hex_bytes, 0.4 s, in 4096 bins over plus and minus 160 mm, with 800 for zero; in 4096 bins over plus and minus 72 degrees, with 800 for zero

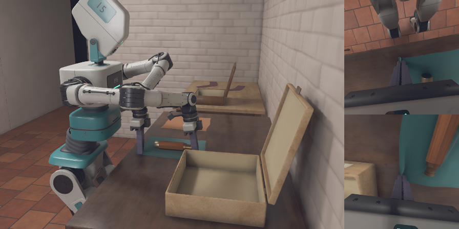R 109 561 1286, 17 98 -4, 24 -1 97, 3. L -143 563 1344, 0 100 1, 23 -1 97, 3. Base. Camera 1416, 0 28 96, 100 0 0

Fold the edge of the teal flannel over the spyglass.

7C19076637FD7FE7F1F5580C90166280B8067F4F60800800800
